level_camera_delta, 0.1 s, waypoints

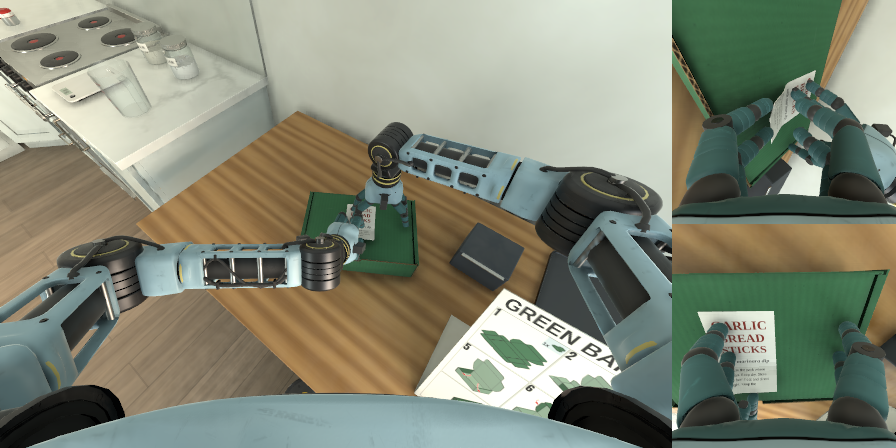R 111 555 401, 4 100 0, 99 -4 -12, 112, tips 19 -66 131, 19 66 132, -19 66 131, -19 -66 131. L 39 538 338, 29 66 69, 6 -73 68, 22, tips 19 19 131, 19 -19 131, -19 -20 131, -19 19 131. Base. Head 0 56. Camera 642, 0 83 56, 100 0 0

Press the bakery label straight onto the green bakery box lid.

R500504500499501497500t500502500i500500500m500500500r500502500 L501500501501500500501t500499499i500499500m500501499r500500500 B500499500 E503500
